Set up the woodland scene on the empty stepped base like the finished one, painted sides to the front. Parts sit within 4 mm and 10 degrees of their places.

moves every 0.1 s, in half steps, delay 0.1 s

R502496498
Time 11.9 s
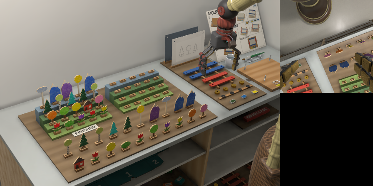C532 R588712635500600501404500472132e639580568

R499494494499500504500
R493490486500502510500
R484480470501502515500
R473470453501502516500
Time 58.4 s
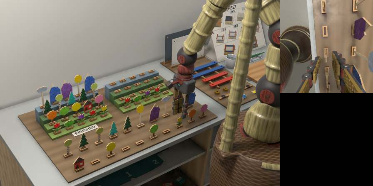C532 R552763631499600500443500582030e591601600

hold
R502496498
hold
R502498500
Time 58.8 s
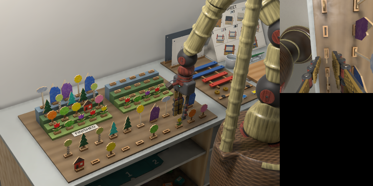C532 R553763630499600500443500582030e591601600

R502506500
R502516500
R502524498
R502528498
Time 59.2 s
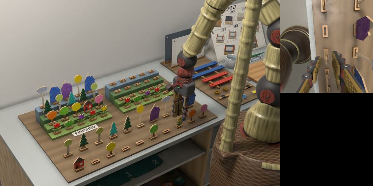C532 R552766631499600500443500582030e589603602

R502522498
R502514498
hold
hold
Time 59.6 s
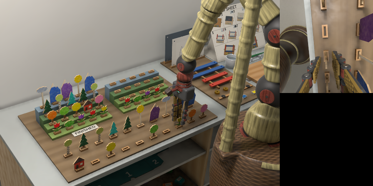C532 R552771631499600500443500582030e586606604

R502496500502500500470
hold
R502498498
hold
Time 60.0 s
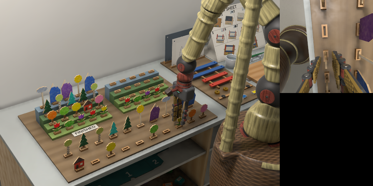C532 R552771631499600501443499582030e585606604

hold
hold
hold
hold
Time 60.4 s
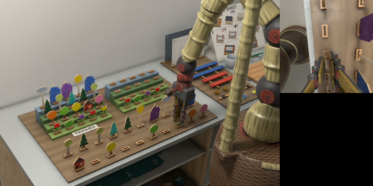C532 R553771631499600501443499582008e585606604

hold
hold
R502494498
R502484498
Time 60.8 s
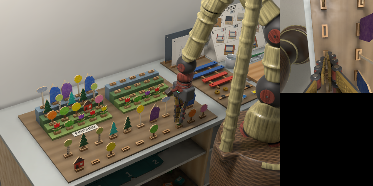C532 R553771631499600501443499582003e585606604

R502468500
R502442502
R501420504
R497408524
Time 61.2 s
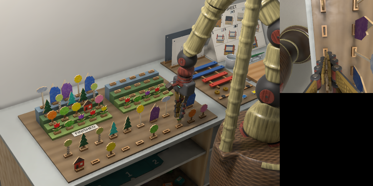C532 R552762631499600501443499582003e590602601

R494410548
R489418571498500500500
R486432587
R483450599
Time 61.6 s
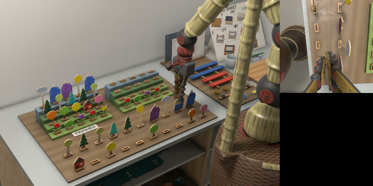C532 R551744643498600500443499582003e600595596

R484470603
R484496603
R485522601
R486544595
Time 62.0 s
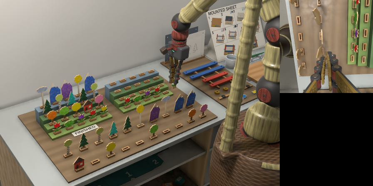C532 R547740665499600499443500582003e597597606

R485558591
R486564583
R488564577
R491556563
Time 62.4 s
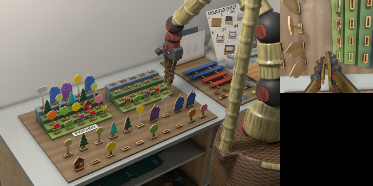C532 R543753685500600499443500582003e588608623

R493546550
R497532532
R501520516
R501506506
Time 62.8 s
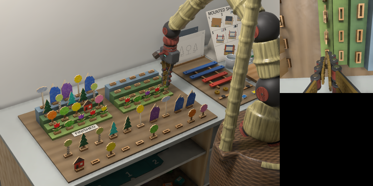C532 R541762695499600500443500582003e584618633

R502500498
hold
hold
R502506498
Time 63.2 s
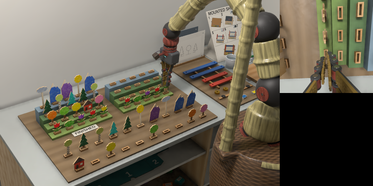C532 R541763695499600500443499582003e584619634

R503514497
R503518497
R502514498
R502510498
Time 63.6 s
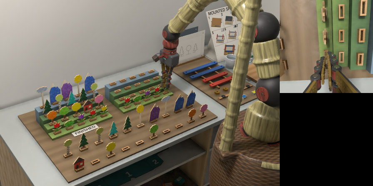C532 R541766695499600500443499582003e583620635

R502504498
R502500498500506500500
R502498498500510500500
R502498498500508502500
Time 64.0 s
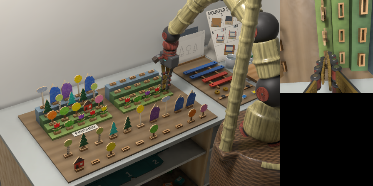C532 R541768695499600500445499583003e582621636

hold
hold
R502498498500500500514
hold
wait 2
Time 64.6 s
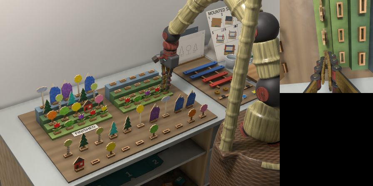C532 R541768695499600500447499585003e582621636

hold
hold
hold
hold
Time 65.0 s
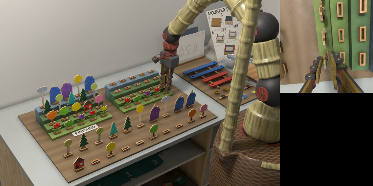C532 R541768695499600500447499585020e582621636

R502494498500500500510
R502484498
R502468498
R502442498
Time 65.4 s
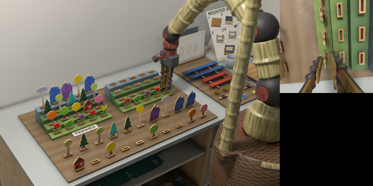C532 R541766695499600500447499585020e583621636

R503420497500498500500
R506412489
R510416480500498500500
R521436459
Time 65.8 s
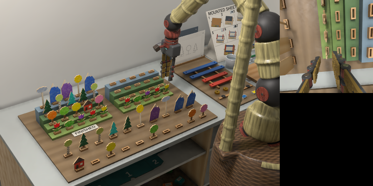C532 R542750694499600501446499584030e587613629

R531458439
R542478419498498500500
R546490408
R549502402
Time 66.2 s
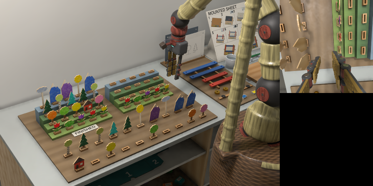C532 R549743679499600501445499583030e594603618

R549508402500498498500
R549514404
R549520406498498500500
R546530410
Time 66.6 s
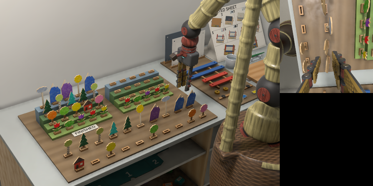C532 R559746658499600502444498583030e601597605

R542538419498498500500
R534542438
R521542459
R513534478
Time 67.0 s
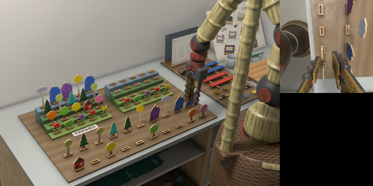C532 R567755643499600501443499582030e603597600

R506524491498498500500
hold
R502500498
hold
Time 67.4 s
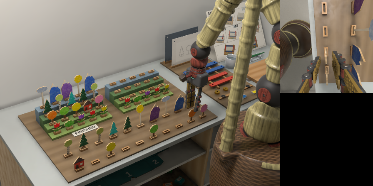C532 R567759641499600500442500582030e600599602

hold
R504506499
R504518499
R502528498
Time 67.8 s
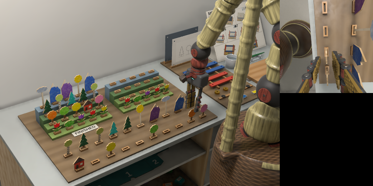C532 R568761641499600500442500582030e600599603

R502532498
R502526498
R502514498
R502504498
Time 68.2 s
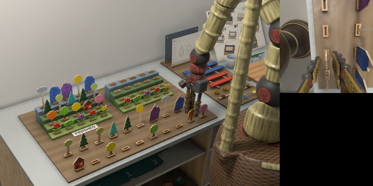C532 R567767641500600500442500582030e596603607

hold
hold
R502496498502500500470
hold
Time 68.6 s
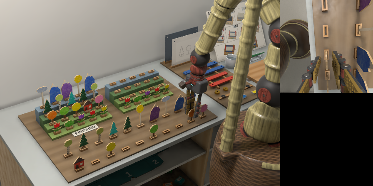C532 R568768641499600500442500582030e596604608

R502496498500500500500
hold
hold
hold
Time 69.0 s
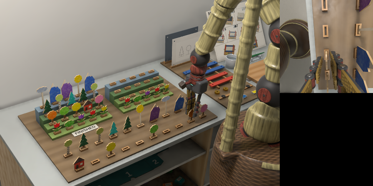C532 R568768641499600500442499581017e596604608

R502498498
hold
hold
hold
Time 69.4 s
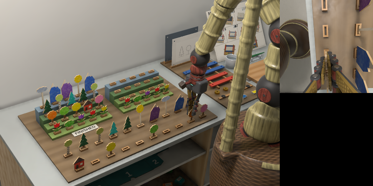C532 R568768641499600500442499582003e596604608

R502496498
R502486498
R502470498
R502446498
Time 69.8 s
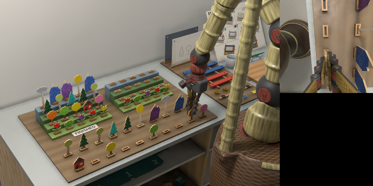C532 R568766641500600500442499582003e596603607

R498424500
R484412507
R466410513
R442420520
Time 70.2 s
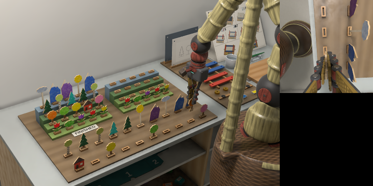C532 R565750642499600501442499582003e604596598

R425436527
R411456532
R407470533
R405484533
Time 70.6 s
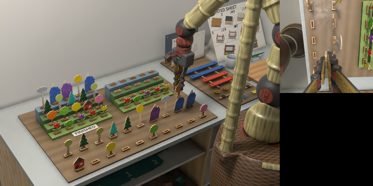C532 R548738648500600500442500582003e602594596

R405494533
R407504533
R407510533
R407516533
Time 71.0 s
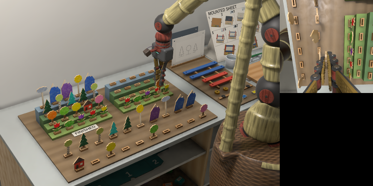C532 R527738656501600500442500582003e589599604

R407518533
R407524533
R409528532
R414532531
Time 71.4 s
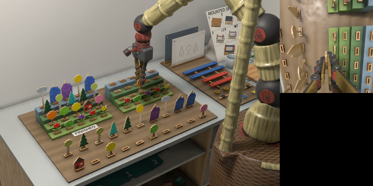C532 R506743663501600500442500581003e574609612

R422534528
R438534522
R456532515
R478526508501502504500
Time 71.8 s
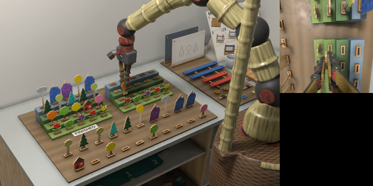C532 R490751669500600500442500581003e562621618

R493516503
R502506500
hold
hold
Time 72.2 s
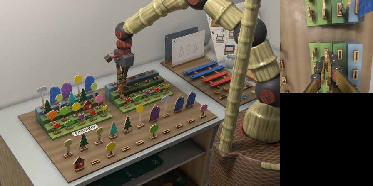C532 R488755670499600500443499582003e559624620

hold
R502504498
R502512498
R502516498
R502514500
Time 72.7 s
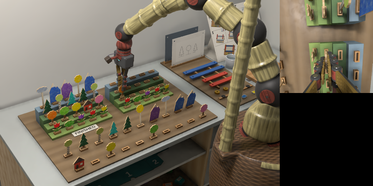C532 R488757670499600500443499582003e558626620

R502512498
R502506498
R502498498500506500500
R502498498500510500500
